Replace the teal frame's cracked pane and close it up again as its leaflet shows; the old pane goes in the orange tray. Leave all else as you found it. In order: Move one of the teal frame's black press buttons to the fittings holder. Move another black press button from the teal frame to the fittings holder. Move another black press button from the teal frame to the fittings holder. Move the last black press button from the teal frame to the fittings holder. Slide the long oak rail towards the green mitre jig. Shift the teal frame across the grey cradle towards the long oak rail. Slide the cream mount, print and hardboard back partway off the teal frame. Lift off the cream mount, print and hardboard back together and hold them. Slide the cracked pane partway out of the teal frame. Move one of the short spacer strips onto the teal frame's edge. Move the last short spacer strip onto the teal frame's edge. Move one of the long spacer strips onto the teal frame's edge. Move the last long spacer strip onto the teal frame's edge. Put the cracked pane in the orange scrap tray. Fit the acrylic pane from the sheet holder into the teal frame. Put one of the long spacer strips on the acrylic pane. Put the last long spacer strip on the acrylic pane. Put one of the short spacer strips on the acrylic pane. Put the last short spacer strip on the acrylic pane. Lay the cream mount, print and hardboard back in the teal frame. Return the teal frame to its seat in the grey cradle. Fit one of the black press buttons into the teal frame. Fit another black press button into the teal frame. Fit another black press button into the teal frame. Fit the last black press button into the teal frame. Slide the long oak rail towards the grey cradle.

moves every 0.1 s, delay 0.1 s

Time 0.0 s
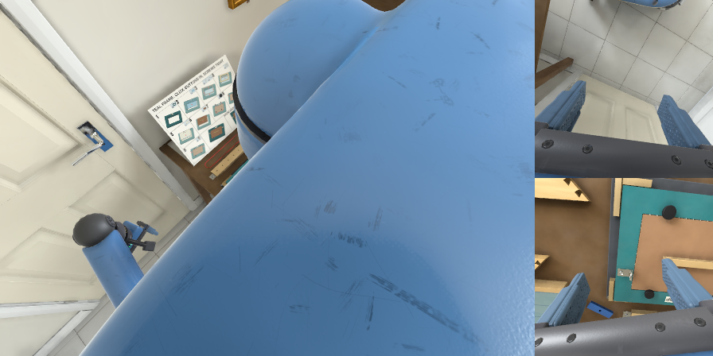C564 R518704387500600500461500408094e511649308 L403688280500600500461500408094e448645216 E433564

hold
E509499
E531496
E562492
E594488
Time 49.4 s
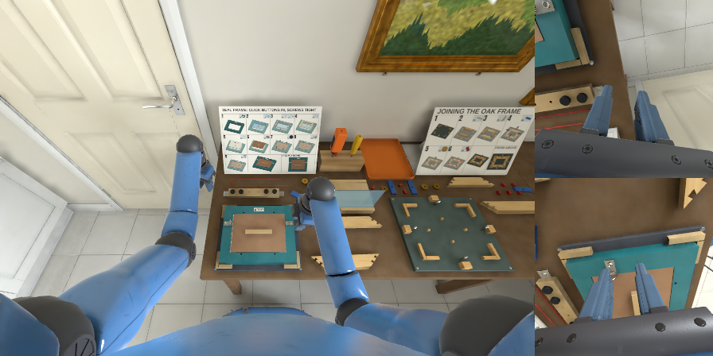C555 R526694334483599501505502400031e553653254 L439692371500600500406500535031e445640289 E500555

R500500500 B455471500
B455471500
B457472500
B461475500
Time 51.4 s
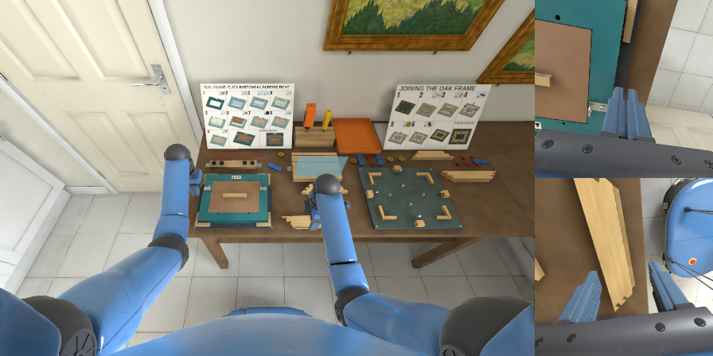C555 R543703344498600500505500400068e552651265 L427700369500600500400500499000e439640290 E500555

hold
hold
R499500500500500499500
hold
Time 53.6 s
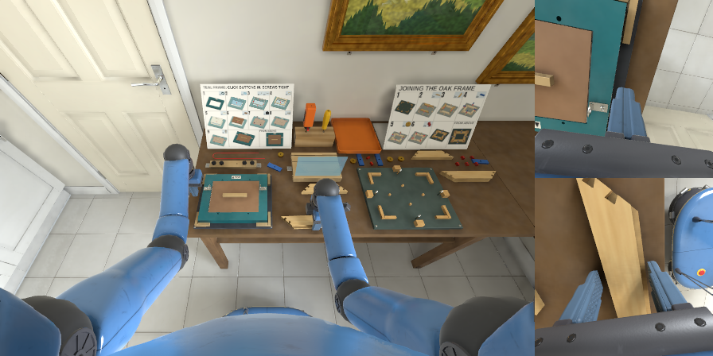C555 R546715347500600500504500400060e552651267 L427699369500600500400500499000e439640290 E500555

hold
R500500500500500500460
R500500500500500500460
R500500500500500500460
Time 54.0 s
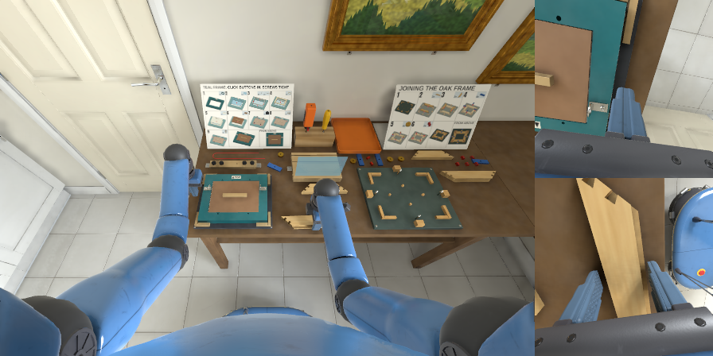C555 R546715347500600500504500400051e552651267 L427699369500600500400500499000e439640290 E500555

R500500500500500500460
R500500500500500500460
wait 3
R500497500
R500493500
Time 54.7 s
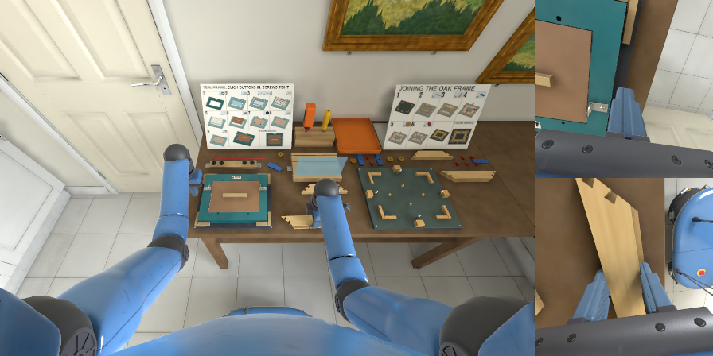C555 R546714347500600500504500400040e552651267 L427699369500600500400500499000e439640290 E500555

R503491502
R510493505
R519496510
R528498514
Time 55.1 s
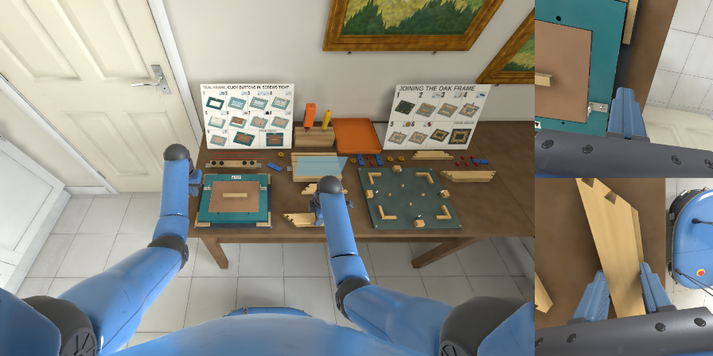C555 R551712349500600500504500400040e553650269 L427699369500600500400500499000e439640290 E500555

R534499517
R536499518
R533500516
R526502512
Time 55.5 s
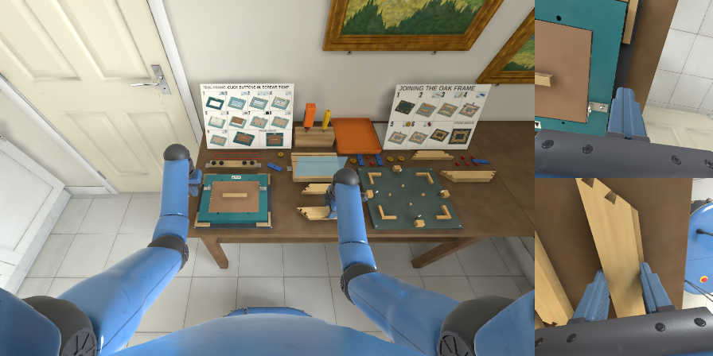C555 R566712357500600500504500400040e557647277 L427699369500600500400500499000e439640290 E500555

R517504508
R507506504
R501506500
hold
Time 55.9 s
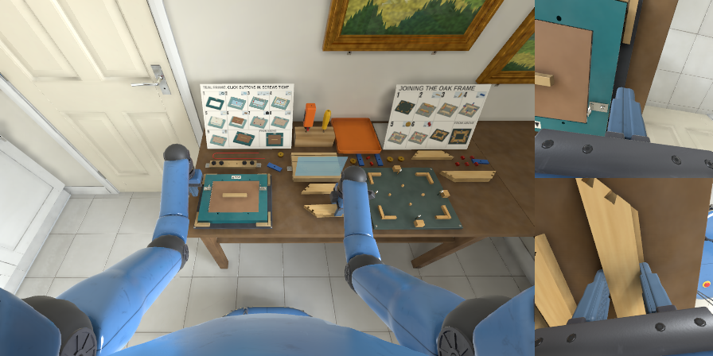C555 R570715359500600500504500400040e559646280 L427699369500600500400500499000e439640290 E500555

hold
hold
R500500500500499500518
hold
hold
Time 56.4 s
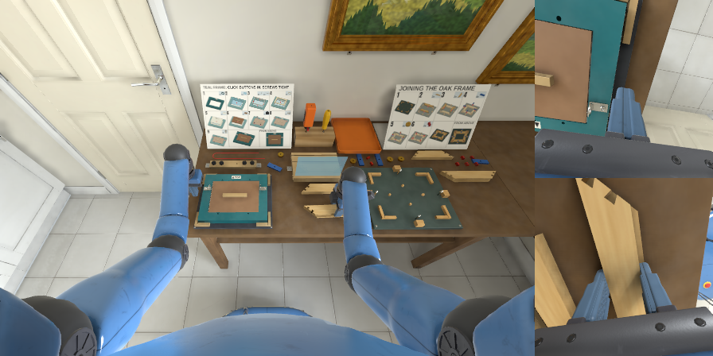C555 R570715359500600500505500400040e559646281 L427699369500600500400500499000e439640290 E500555

hold
hold
hold
R500497499
R499486499
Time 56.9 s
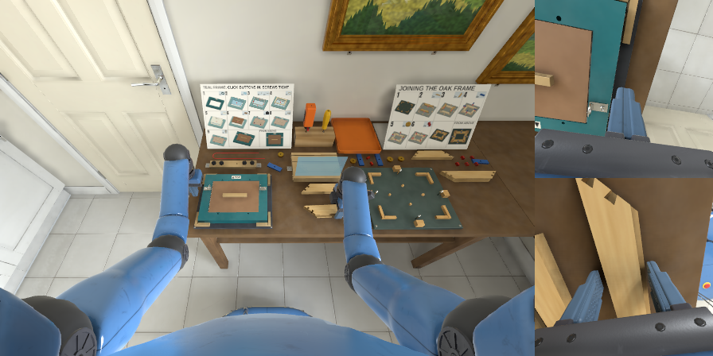C555 R570715359500600500505500400058e559646280 L427699369500600500400500499000e439640290 E500555

R497475501500502500500
R486478503500510500500
R473487505499519500500
R461492508499527500500
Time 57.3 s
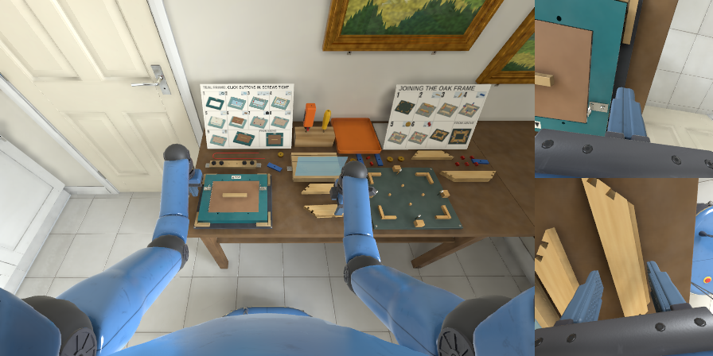C555 R566706360500600500494500400058e557646281 L427699369500600500400500499000e439640290 E500555

R454494510500531500500
R452495510500533500500
R452496509500533501500
R452496509500533501500
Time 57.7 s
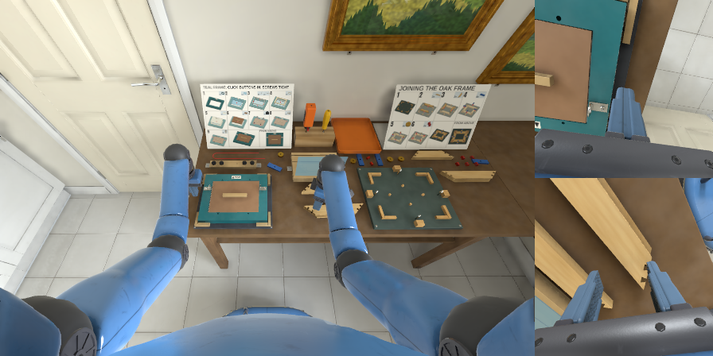C555 R546704364501600500449500414058e550644285 L427699369500600500400500499000e439640290 E500555

R452495510500534500500
R452495510500534500500
R452495509500533501500
R453495509501533501500
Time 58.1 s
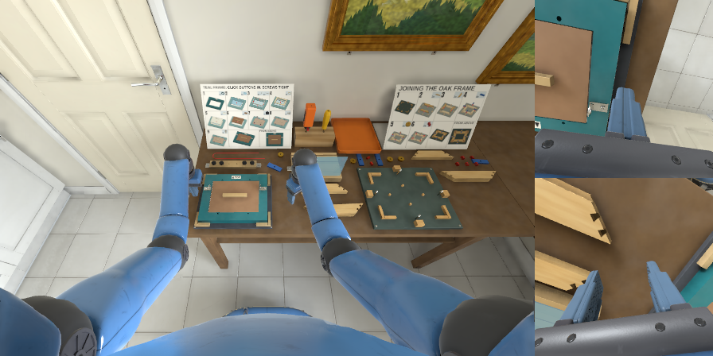C555 R527702368501600500416500445058e543641290 L427699369500600500400500499000e439640290 E500555

R454495509501532500500
R462496507500526500500
R473497505500519501500
R486498503500511501500
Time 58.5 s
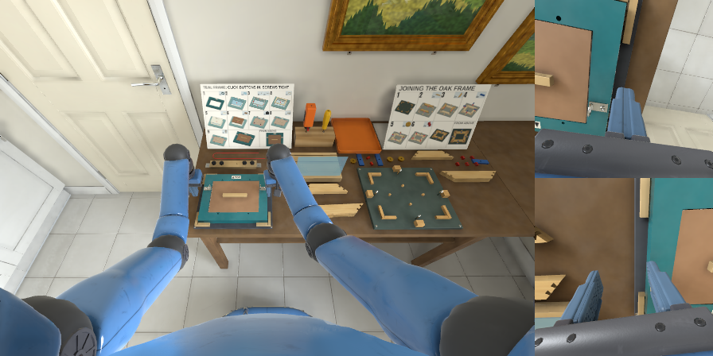C555 R507700371501600500401501489058e534634297 L427699369500600500400500499000e439640290 E500555

hold
hold
hold
R500500500500500500460
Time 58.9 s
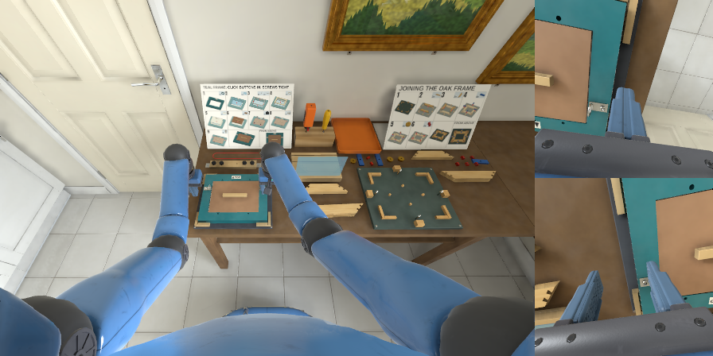C555 R503700372500600500400500498058e532632298 L427699369500600500400500499000e439640290 E500555

R500500500500500500460
R500500500500500500460
hold
R500499500500500500460
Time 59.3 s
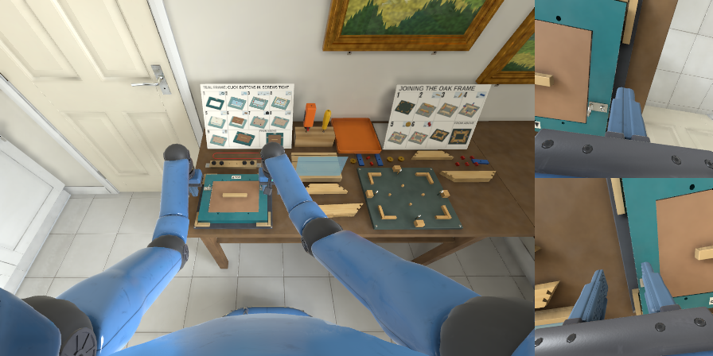C555 R504700372500600500400500499038e533632298 L427699369500600500400500499000e439640290 E500555

R500499500500500500469
hold
hold
hold
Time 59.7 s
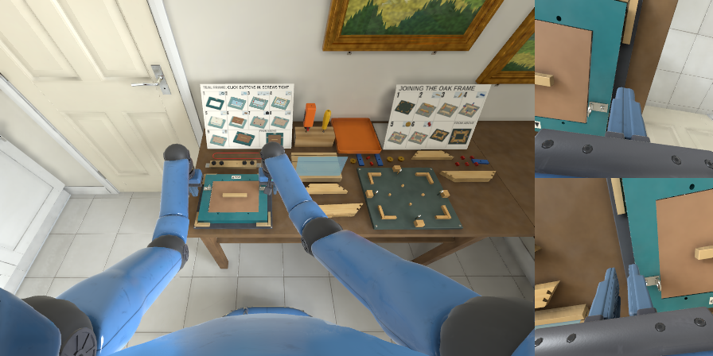C555 R504700372500600500400500499001e532632299 L427699369500600500400500499000e439640290 E500555

hold
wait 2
R500502499 L500502500
R500513500 L500513502
R500524500 L501523504
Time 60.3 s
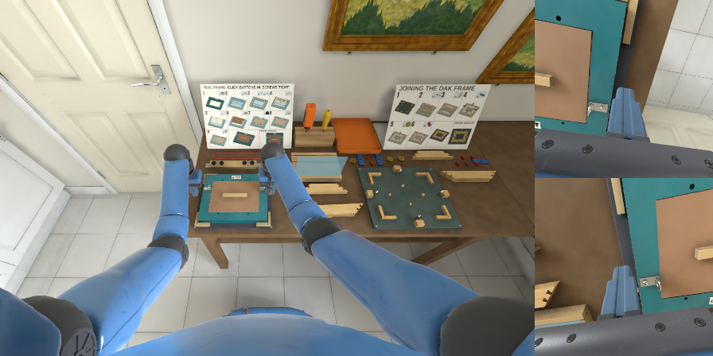C555 R503701372500600500400500499000e532632299 L427700370500600500400500499000e439640291 E500555

R499526500 L502525504
R498521500 L502521502
R497513500 L504514500
R495505500 L506506500
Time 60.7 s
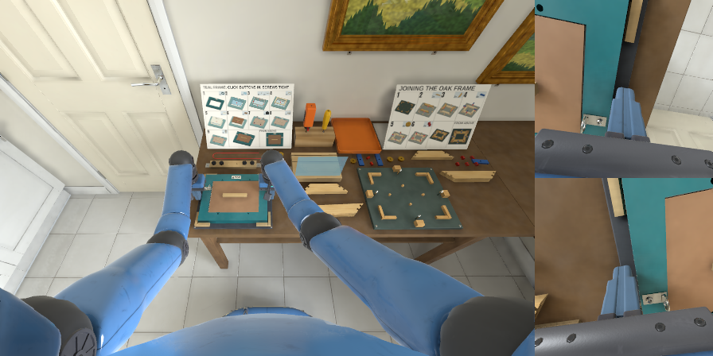C555 R503712372500600499400500499000e531629301 L428711370500600500400500499000e439639292 E500555

R493501499 L507501500
R493500499 L507500500
R493500499 L507500500
hold
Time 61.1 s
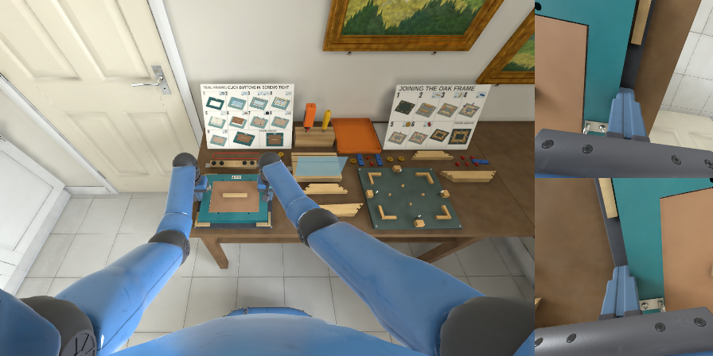C555 R502712373501600500400501499000e530628303 L429712371499600500400499499000e440639293 E500555

hold
R494494499 L507494500
R494487499 L507487499
R495482499501499502500 L508483499
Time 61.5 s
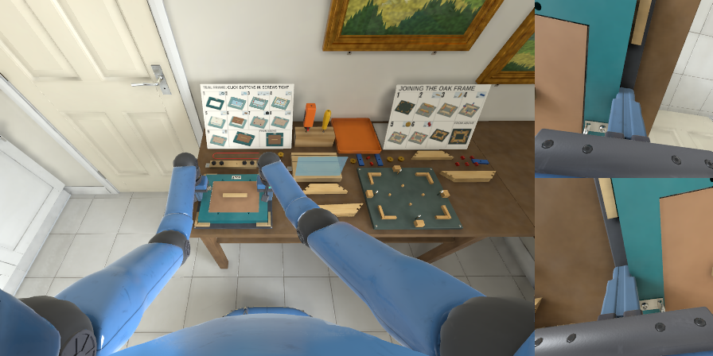C555 R502711372502600499400502499000e530629301 L429710370498600500400498499000e440639292 E500555

R498482496 L511484496
R508487490 L521489490
R519494483 L532494483
R525497479 L538498478
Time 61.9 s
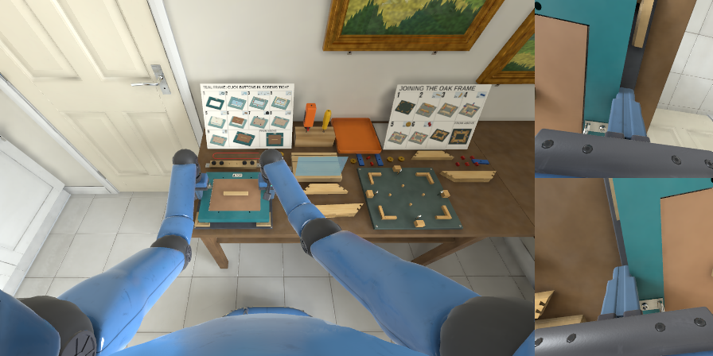C555 R506706369502600500400502499000e535636294 L434706368498600500400498499000e443643287 E500555

R527497478 L540498477
R527498477 L541498477
R527498477 L540498477
R527497477 L540499476
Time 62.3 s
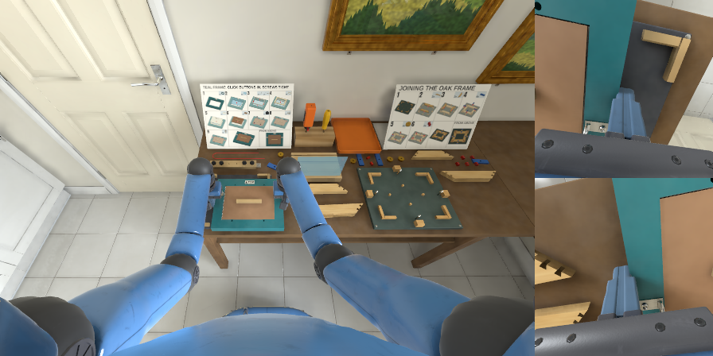C555 R521707359502600500400502499000e543645281 L448705358498600500400498499000e447647276 E500555

R526498477 L539499477
R521500481 L534499481
R514501487501500503500 L527500487501500498500
R505505493 L518502493502500499500
